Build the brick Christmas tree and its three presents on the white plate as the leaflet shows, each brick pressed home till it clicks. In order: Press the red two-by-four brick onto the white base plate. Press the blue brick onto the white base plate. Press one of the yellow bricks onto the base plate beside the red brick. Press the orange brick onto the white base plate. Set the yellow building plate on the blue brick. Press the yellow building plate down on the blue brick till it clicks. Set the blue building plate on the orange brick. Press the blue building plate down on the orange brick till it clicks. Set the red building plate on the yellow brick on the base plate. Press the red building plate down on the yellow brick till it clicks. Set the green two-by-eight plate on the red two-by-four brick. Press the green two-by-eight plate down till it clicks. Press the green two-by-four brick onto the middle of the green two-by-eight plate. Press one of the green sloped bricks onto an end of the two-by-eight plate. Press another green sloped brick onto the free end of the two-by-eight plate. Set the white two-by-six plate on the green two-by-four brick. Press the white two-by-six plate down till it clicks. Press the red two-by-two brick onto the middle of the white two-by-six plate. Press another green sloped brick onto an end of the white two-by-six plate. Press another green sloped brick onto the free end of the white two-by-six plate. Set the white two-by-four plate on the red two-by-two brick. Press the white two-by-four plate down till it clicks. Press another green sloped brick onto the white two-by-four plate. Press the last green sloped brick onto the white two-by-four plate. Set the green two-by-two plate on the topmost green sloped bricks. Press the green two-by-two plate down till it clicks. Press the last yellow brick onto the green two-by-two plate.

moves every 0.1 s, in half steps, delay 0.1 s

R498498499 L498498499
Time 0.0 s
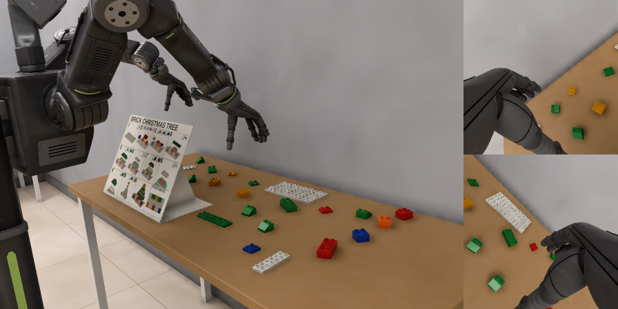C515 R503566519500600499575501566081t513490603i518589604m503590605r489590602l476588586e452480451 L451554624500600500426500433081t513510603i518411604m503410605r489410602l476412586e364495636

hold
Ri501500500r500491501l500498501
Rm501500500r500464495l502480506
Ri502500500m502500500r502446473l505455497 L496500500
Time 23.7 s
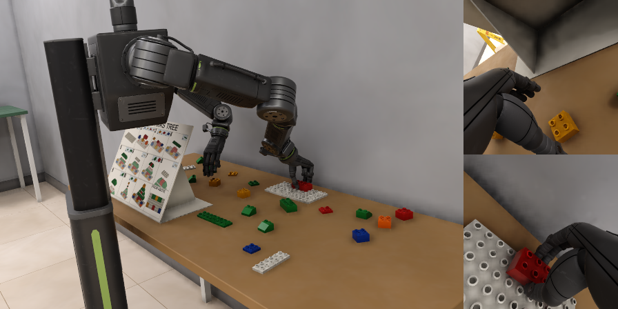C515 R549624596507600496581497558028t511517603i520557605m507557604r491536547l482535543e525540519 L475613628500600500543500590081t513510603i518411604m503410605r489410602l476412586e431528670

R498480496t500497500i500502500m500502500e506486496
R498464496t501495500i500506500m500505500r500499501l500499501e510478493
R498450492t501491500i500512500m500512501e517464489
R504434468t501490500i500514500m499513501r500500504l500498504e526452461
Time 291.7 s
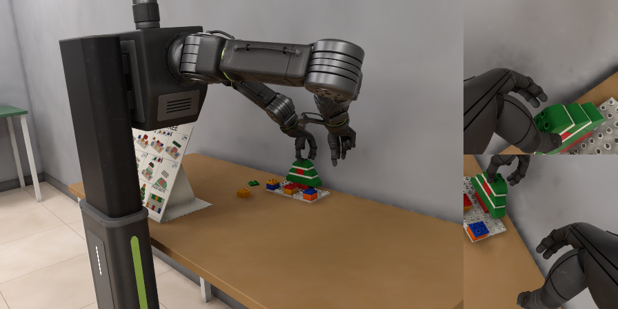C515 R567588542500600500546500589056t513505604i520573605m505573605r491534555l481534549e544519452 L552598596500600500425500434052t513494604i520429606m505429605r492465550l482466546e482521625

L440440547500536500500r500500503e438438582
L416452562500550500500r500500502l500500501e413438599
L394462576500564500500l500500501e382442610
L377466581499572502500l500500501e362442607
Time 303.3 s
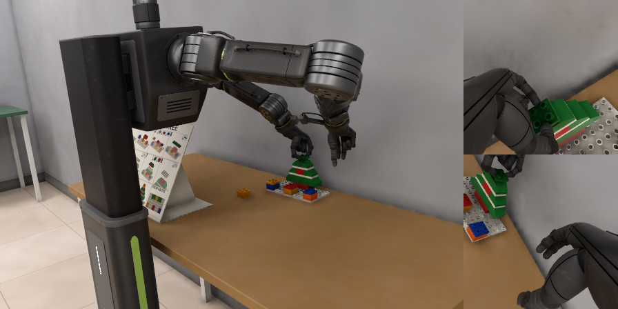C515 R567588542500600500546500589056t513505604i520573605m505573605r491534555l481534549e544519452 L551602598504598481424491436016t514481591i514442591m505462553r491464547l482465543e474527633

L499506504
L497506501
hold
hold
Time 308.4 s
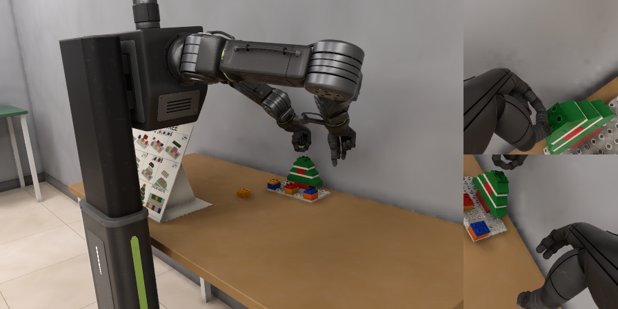C515 R567588542500600499546500589056t513505604i520573605m505573605r491534555l481534549e544519452 L551596598500600501424500435000t514465590i516458591m505464558r492467552l483467547e480522629

R492496504 L495494503500502500500t501497498i501503497m500500498
R473492516500492500500 L485474508500506500500t500504500i500496499m499500500l501500500
R446486534500484500500e515496518 L471450518500512500500t499515502i498484501m500500504r500500503l500500503
R412484559500464500500e526502536 L442436535500524500500t498523502i498477501m500500505
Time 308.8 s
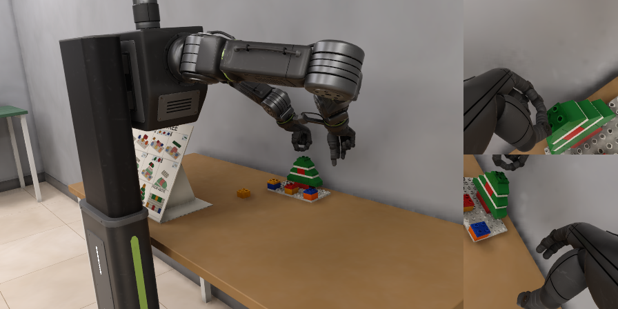C515 R566588543500600500545500589056t513505604i520573605m505573605r491534555l481534549e545520453 L550595599500600501423500436000t514467590i517456591m505464556r492467551l482467546e478520631

R384484581500446500500 L412432553500536500500t498520500i497478500m500500505l500501502
R367490594500432500500 L384440568500544500500t499512499m500500504r500500502l500500501
R358494602500424500500 L366450577497548501500i498495499l500500502e355444603
R355502605500420500500 L356464582497538501500e339454593
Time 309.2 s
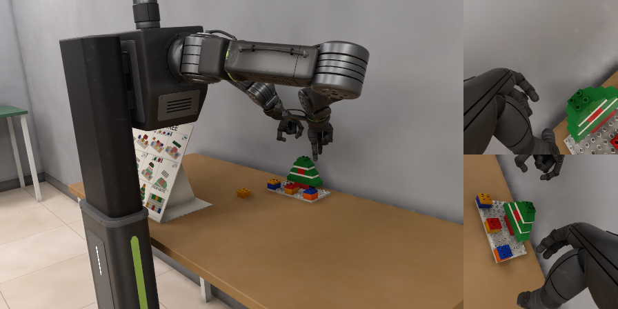C515 R549586555501600500519500598056t513505604i520573605m505573605r491534555l481534549e551522463 L537585607501600501413501451028t513489591i514432591m505464562r492467554l482467549e462511646

R354506607500420500500 L352476583r500499501e334464577
R354514607500424500500 L353494579497502501500t500499500i500501500
R356524605500430500500 L362512571499488502500
R359540604500438500500 L393534553499482502500
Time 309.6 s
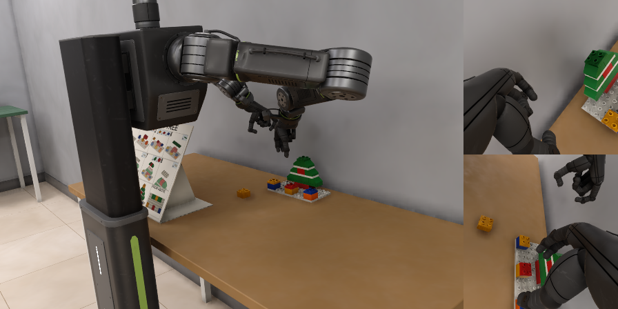C515 R527587572501600499477501597056t513505604i520573605m505573605r491534555l481534549e558526485 L515582620501600500408501461028t513489591i513432591m505464563r492466555l482467550e437507657

R367556600502446501500e496546668 L427548534499484502500
R381580590502454501500e480556654 L461542516
R400600576502464501500
R429606554502476501500
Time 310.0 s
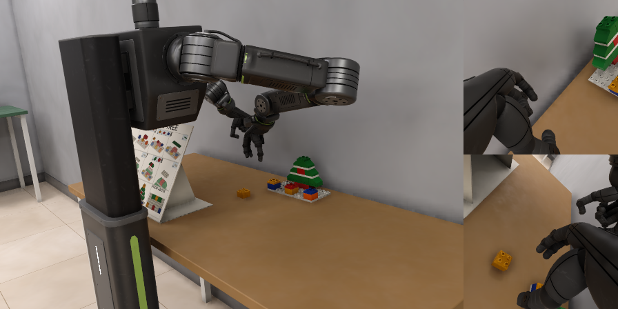C515 R507597587501600499450501586056t513505604i520573605m505573605r491534555l481534549e556534510 L504588626501600500411500455028t513488591i513433591m505464563r492466555l482467550e429512658

R456598531502486501500
R477570513
R490540505
hold
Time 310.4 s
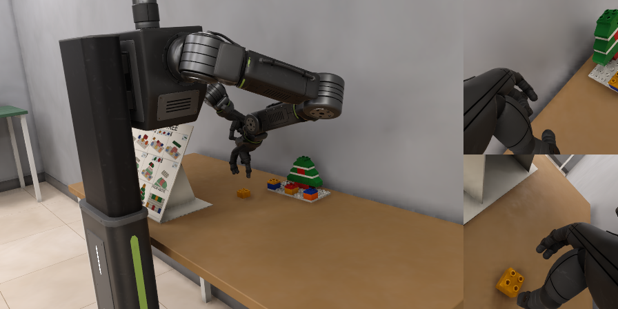C515 R500611593500600499443501582056t513505604i520573605m505573605r491534555l481534549e552542517 L504589626500600500411500454028t513488591i513433591m505464563r492466555l482467550e429512658

hold
hold
hold
hold
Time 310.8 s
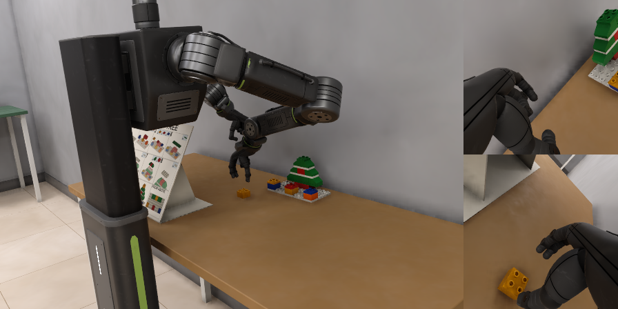C515 R500612593500600500443500582056t513505604i520573605m505573605r491534555l481534549e551542517 L504589626500600500411500454028t513488591i513433591m505464563r492466555l482467550e429512658

hold
L501498498
L501498496
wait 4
R499520496t500507500i500494500m500495500l501499501
R502542494500498500500
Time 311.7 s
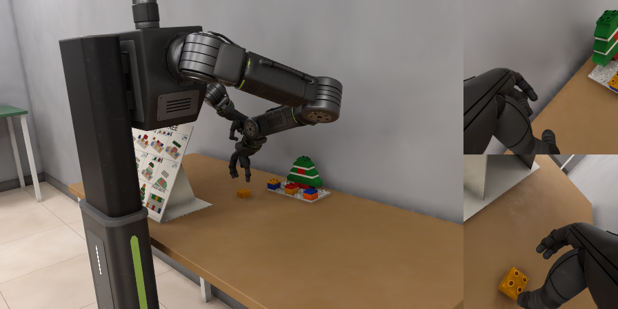C515 R500612593500600500443500582056t513505604i520573605m505573605r491534555l481534549e551543517 L504589626500600500411500454028t513488591i513433591m505464563r492466555l482467550e429512658

R502554494i500494500m500495500
R502554494t500505500i500495500m500495500
R499544496t500504500i500495500m500495500
R499534497t500504500i500495500m500495500
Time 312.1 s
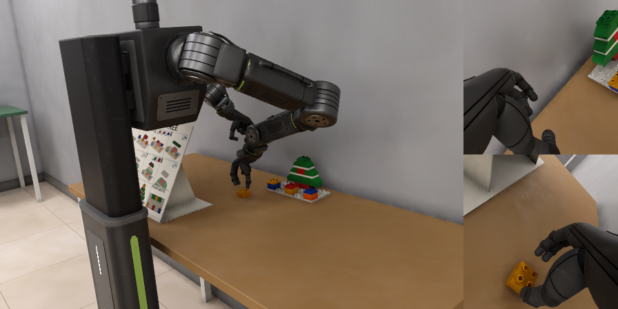C515 R500620593500600500442500581041t513513604i520566605m505566605r491534555l482533550e549546517 L504589626500600500411500454028t513488591i513433591m505464563r492466555l482467550e429512658

R499522497t500504500i500496500m500495500
Rt500504500i500496500m500495500
Ri500496500m500495500
Rt500503500i500496500m500495500
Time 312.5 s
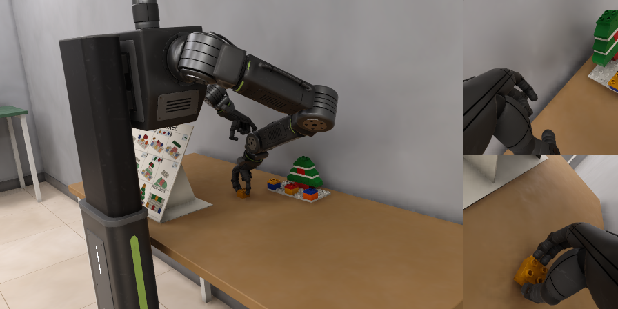C515 R500624593500600500442500581031t513517604i520560605m505560605r491534555l482533550e549548517 L504589626500600500411500454028t513488591i513433591m505464563r492466555l482467550e429512658

Rt500499500i500498500m500499500
Rt500509499i500497500m500497499l500500499
Rt501519495i499493498m500493497r500500498l500500498
Rt502526492i499490497m499489495
Ri499489497r500500497l501500498
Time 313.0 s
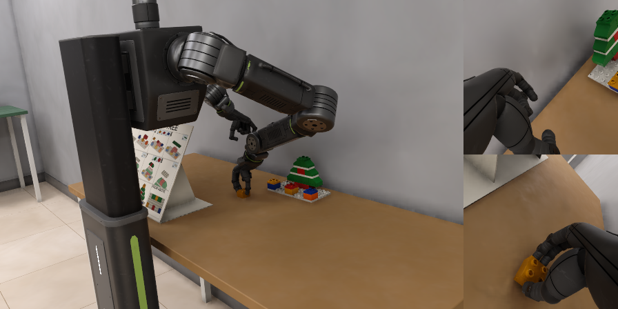C515 R500624593500600500442500581027t513519604i520558605m506558605r491534554l482533549e549548517 L504589626500600500411500454028t513488591i513433591m505464563r492466555l482467550e429512658

Rt502524492i499487496m499487495l501501498
R499498497i499487497r500500498
R499490497r500500498l500500498
R499480497m500487496r500500498l500500498
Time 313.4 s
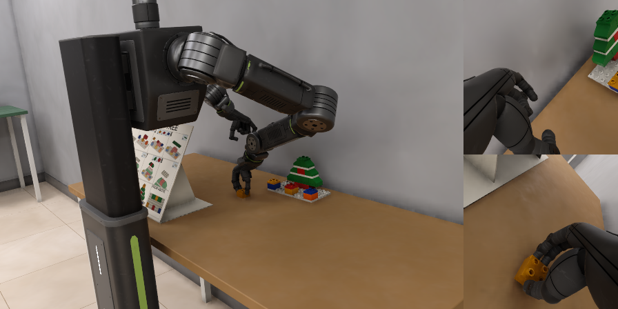C515 R500624593500600500442500581026t513520604i520558605m505558605r492534552l482534546e549548517 L504589626500600500411500454028t513488591i513433591m505464563r492466555l482467550e429512658

R499462497
R499444497500502500500r500500498l500500498
R501416496500516500500
R503392497501532503500e520472473
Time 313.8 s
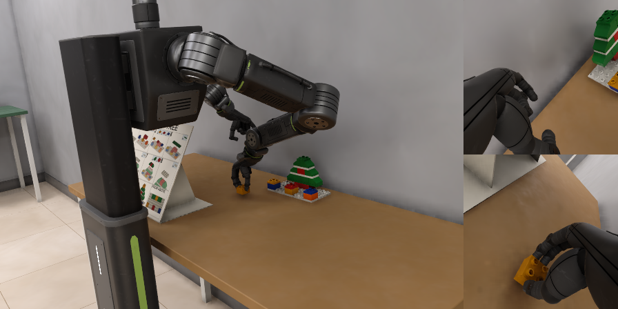C515 R500618592500600500443500582026t513520604i520558605m506558605r492533549l482533544e550545516 L504589626500600500411500454028t513488591i513433591m505464563r492466555l482467550e429512658

R510376495501552503500r500501499l500501499
R519372494502566501500
R535382491500576500500
R550398490500582500500
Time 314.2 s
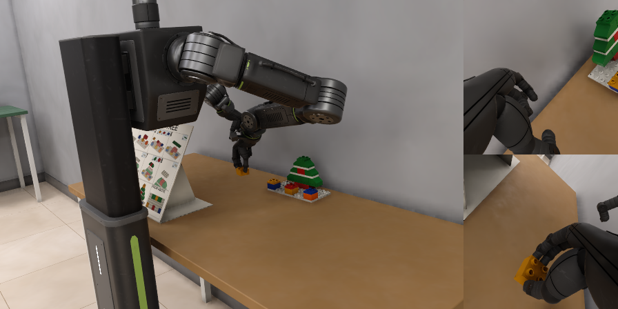C515 R502599592500600500466500594026t513520604i520558605m506558605r492534548l482534543e553542510 L504589625500600500411500454028t513488591i513433591m505464563r492466555l482467550e429512658

R566424491502584501500r500501499l500501500
R581446492502586501500
R594470496502586501500e501502479
R604488499500586500500e502498488
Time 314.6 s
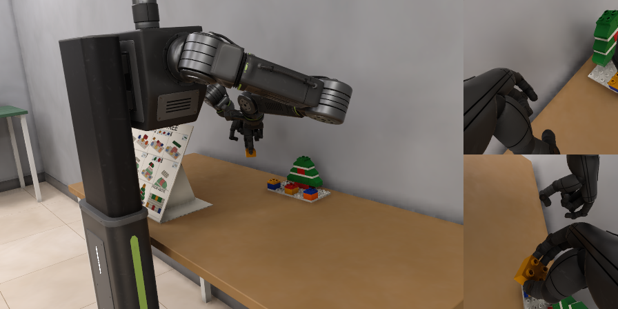C515 R512588591499600500510500600026t513520604i520558605m506558605r492535547l482535543e553542505 L504589625500600500411500454028t513488591i513433591m505464563r492466555l482467550e429512658

R614502507500584500500e508480503
R625508513501584498500e514460515
R636514523501580498500e519440532
R641516533501574498500e517436542
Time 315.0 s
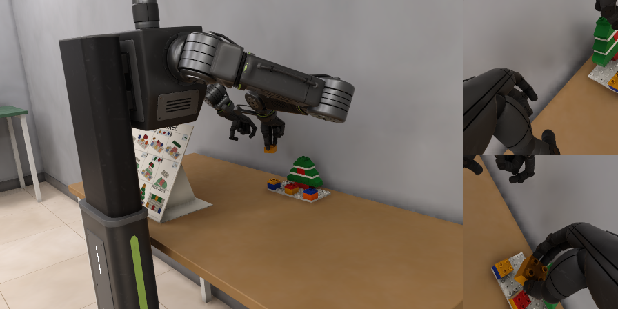C515 R530588592499600500552500586026t513520604i520558605m506558605r492535547l482535543e555538506 L504588625500600500411500454028t513488591i513433591m505464563r492466555l482467550e429512658

R622524533501556498500e509456541
R590532528501538498500e500480536
R554528516e497498522
R527518509
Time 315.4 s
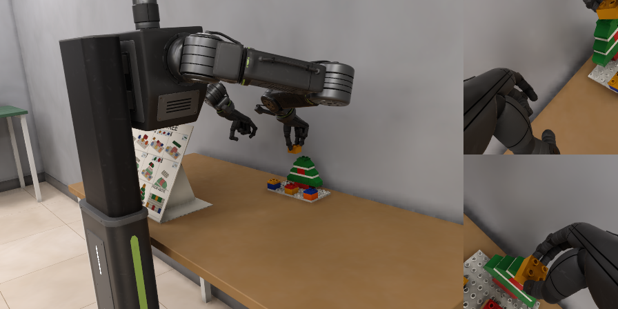C515 R548592597499600500574500567026t513520604i520558605m506558605r492535547l482535543e556533511 L504589626500600500411500454028t513488591i513433591m505464563r492466555l482467550e429512658

hold
Rt503524492i498487496r500501499
hold
hold
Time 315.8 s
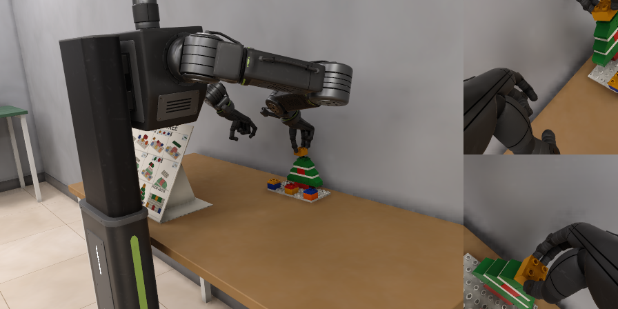C515 R550594598500600501576500565026t513520604i520558605m506558605r492536547l482535543e556533512 L504588625500600500411500454028t513488591i513433591m505464563r492466555l482467550e429512658

R505504497499504497500
R510508497499506497500
R510510497499506497500
R507510498
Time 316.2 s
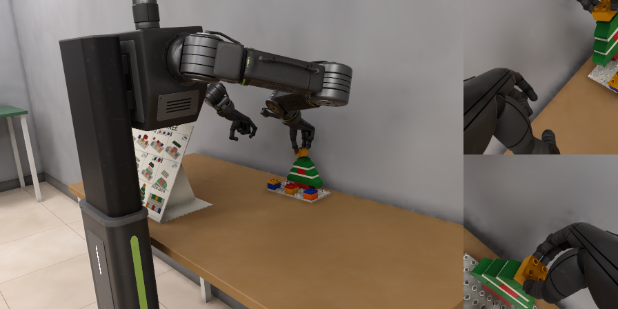C515 R551594598501600500577499564026t514519604i520558605m506558605r492536547l482535543e556533512 L504589625500600500411500454028t513488591i513433591m505464563r492466555l482467550e429512658

R505508497
R504508499
R503506499
R501506498
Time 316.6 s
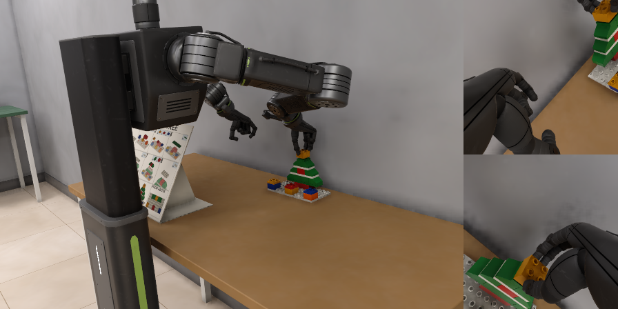C515 R552596598501600500578499563026t514519604i520558605m506558605r492536547l482535543e556534512 L504588625500600500411500454028t513488591i513433591m505464563r492466555l482467550e429512658

hold
hold
R501500498
R501496498
R499494497501496498500
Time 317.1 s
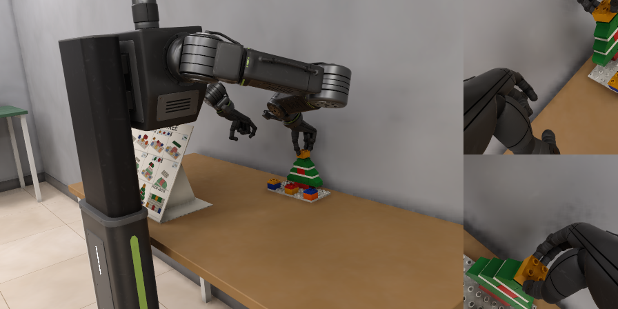C515 R552596598501600500578499563026t514519604i520558605m506557605r492536547l482535543e556534512 L504589625500600500411500454028t513488591i513433591m505464563r492466555l482467550e429512658

R497494497501494498500
R497496497
R499500497500496500500
R503502499
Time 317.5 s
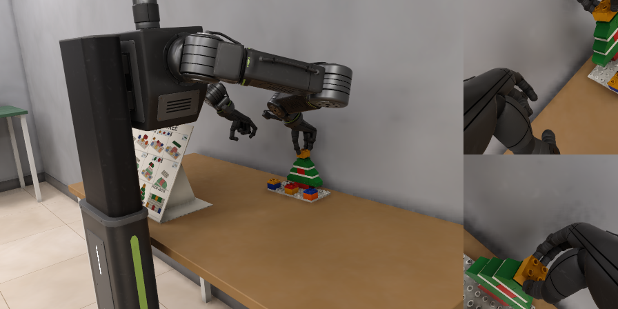C515 R552595598502600500576499565026t514519604i520558605m506558605r492536547l482535543e556534512 L504588625500600500411500454028t513488591i513433591m505464563r492466555l482467550e429512658

R505504497
R503506499
R501506498
hold
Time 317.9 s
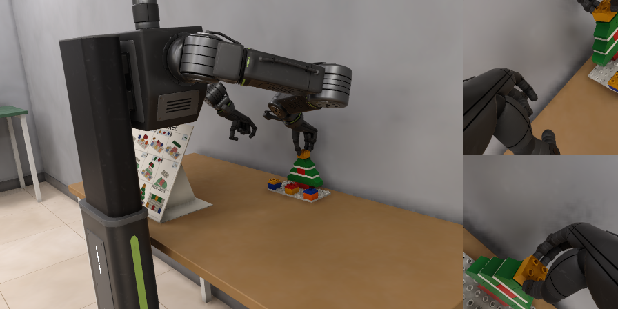C515 R552596598502600500576499565026t514519604i520558605m506557605r492536547l482535543e556534512 L504588625500600500411500454028t513488591i513433591m505464563r492466555l482467550e429512658

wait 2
R501508498t502531488i498485495m499485494
R501510498t502532487i498484494
R501514498m499484493
R501516498t502532487
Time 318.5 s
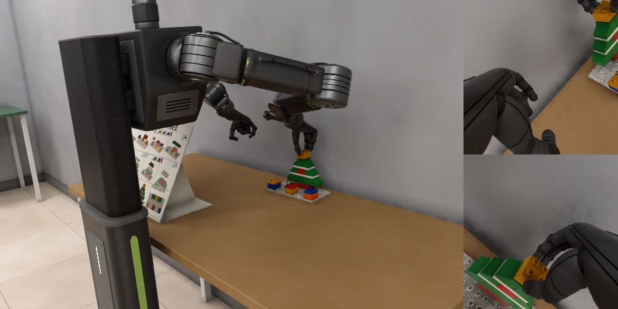C515 R552596598502600500576499565025t514519604i519558605m505557605r492536547l482535543e556534512 L504588625500600500411500454028t513488591i513433591m505464563r492466555l482467550e429512658

R501518498
R501518498
hold
hold
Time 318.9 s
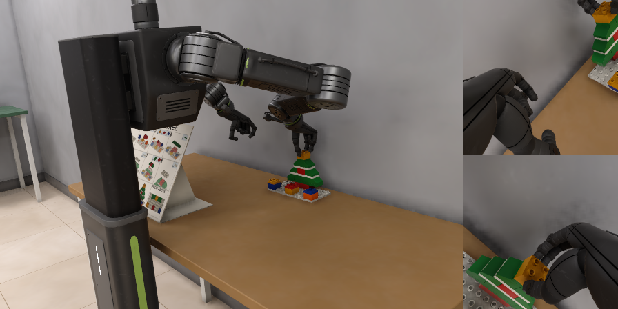C515 R552597598502600500576499565025t513519604i519557604m505557605r492536547l482535543e555535512 L504588625500600500411500454028t513488591i513433591m505464563r492466555l482467550e429512658

hold
R499512496t502525492i499488497m499488496 L516472508t500503501i500497501
R499506496t500509498i500496499m500496499 L534444518t500508506i500492507e510460497
R499502496t500499500i500501500m500501500 L557410530t500511511i500487513e516434495
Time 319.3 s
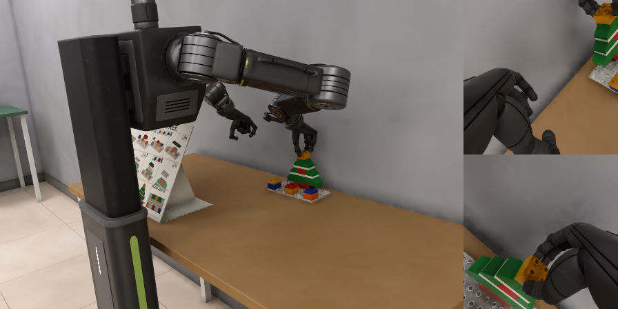C515 R552597598502600500576499565026t513518604i519557605m505557605r492536547l482535543e555535512 L505586627500600500411500454032t513491592i513429594m505464563r492466555l482467550e430510658

R499498496t500499500i500501500m500501500 L572390537t502510511
R499488496t500499500i500502500m500502500 L572392537t500505507
R499478497t500499500i500502500m500502500 L559408531i500500501
R499464497t500495500i500506500m500506500r500499501l500499501 L538438519t499501501
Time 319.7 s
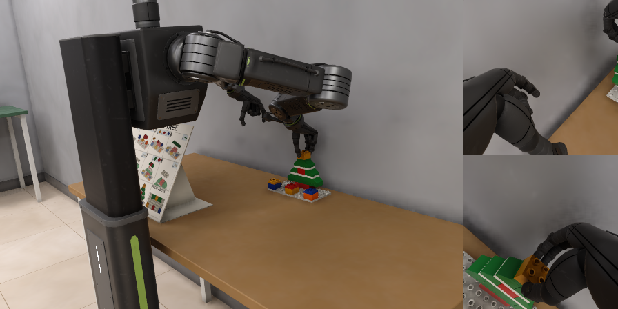C515 R553596598501600500576499565031t513516604i520560605m505560605r492536547l482535543e556534512 L516570632500600499411500454047t513501604i513419604m505464563r492466555l482467550e433500657

R497452497t499490500i500512501m500511500l500500502 L520466509
R494440494500506500500t499486500i500517501m500515500r500500504l500499503e511466499
R486428485500510500500t499486500i500516500m500516500r500499503l501498505e516438503
R481414464500516500500t500490500r500499506e518412496
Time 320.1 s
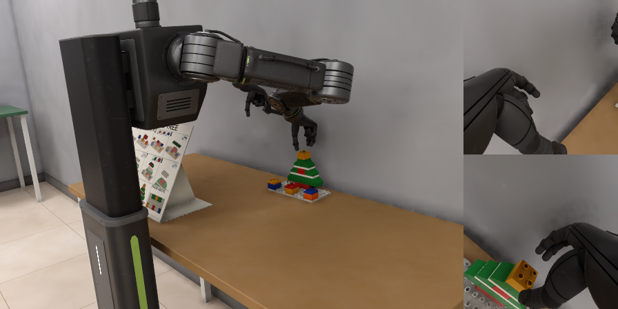C515 R552588597502600500577499564060t512503604i520577606m505575605r492535550l482534546e557529511 L519566634500600500411500454047t513502604i513419604m505464563r492466555l482467550e434498656

R480402440499516502500i500504500l500500502e520382477
R501398422499498502500r500499504l500500502e519372439 Le500500500
R528402417497478503500r500500502e511384405
R550420428497466503500e504422389
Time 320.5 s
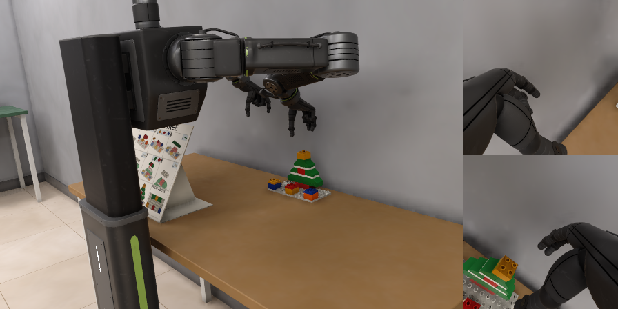C515 R551573588501600501578499563070t513498604i520581606m505580605r492534555l482533549e560512504 L519566634500600500411500454047t513502604i513419604m505464563r492466555l482467550e433498656

R556442447499468504500e498462406
R543468468499478502500e497488435
Re498500470
R508492494500494500500
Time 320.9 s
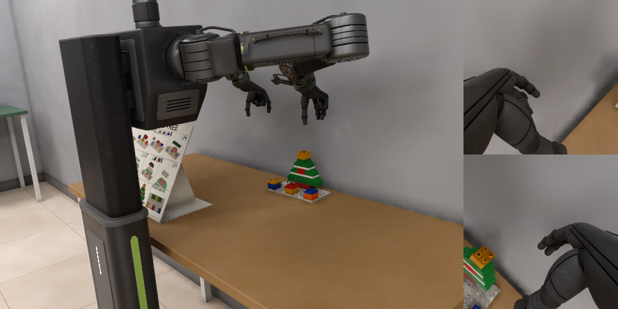C515 R559566581500600500568500573070t513498604i520581606m505580605r492534555l482533550e560507492 L519566634500600500411500454048t513502604i513419604m505464563r492466555l482467550e434498656

hold
hold
hold
hold
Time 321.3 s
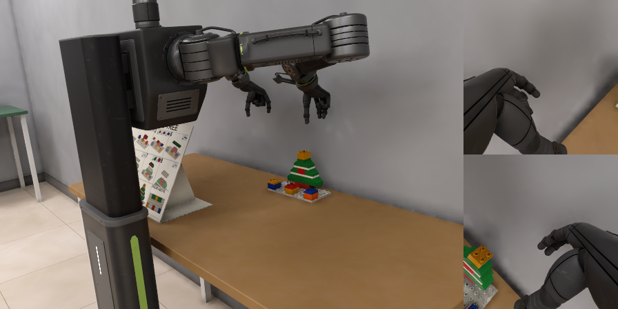C515 R559566581500600500568500574070t513498604i520581606m505580605r492534555l482533550e560507491 L519566634500600500411500454048t513502604i513419604m505464563r492466555l482467550e434498656

R498500499
hold
hold
hold
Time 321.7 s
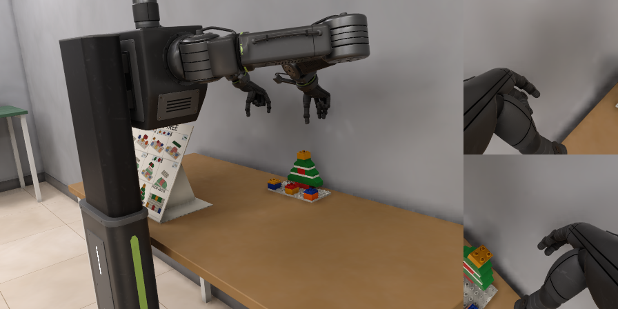C515 R559566581500600500568500574070t513498604i520581606m505580605r492534555l482533550e560507491 L519566634500600500411500454048t513502604i513419604m505464563r492466555l482467550e434498656

hold
hold
hold
hold
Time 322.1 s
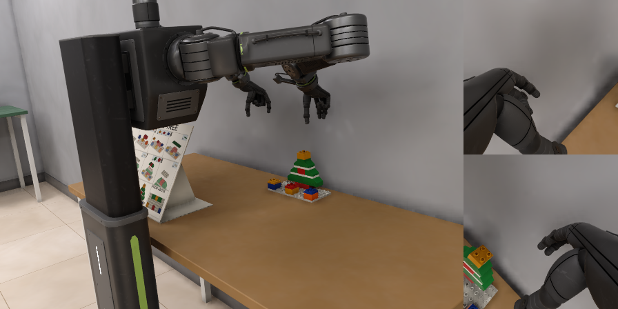C515 R559566581500600500568500574070t513498604i520581606m505580605r492534555l482533550e560507491 L519566634500600500411500454048t513502604i513419604m505464563r492466555l482467550e434498656

done
